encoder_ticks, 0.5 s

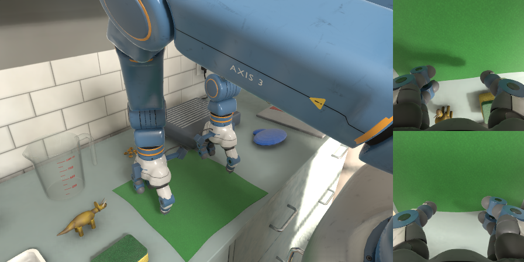R joints -25 68 -34 92 25 29 -3, 508 -122 56, 0 0 -100, 99 -17 0, 70, tips 0 -47 116, 15 46 118, -15 46 118. L joints 1 64 5 87 -43 37 27, 525 104 56, 0 0 -100, -98 20 0, 70, tips 0 47 116, 15 -46 117, -15 -46 117. Torso joints 363. Camera 107 423 508, 59 -66 -48, -74 -67 1
1766,2826,1660,3099,2331,2380,2014,70,0,-47,116,15,46,118,-15,46,118,2056,2781,2106,3037,1559,2475,2353,70,0,47,116,15,-46,117,-15,-46,117,363

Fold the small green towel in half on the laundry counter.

1793,2874,1675,3073,2337,2352,2017,71,0,-47,116,15,46,118,-15,46,118,2059,2835,2092,3005,1550,2449,2352,70,0,48,116,15,-46,117,-15,-46,117,363
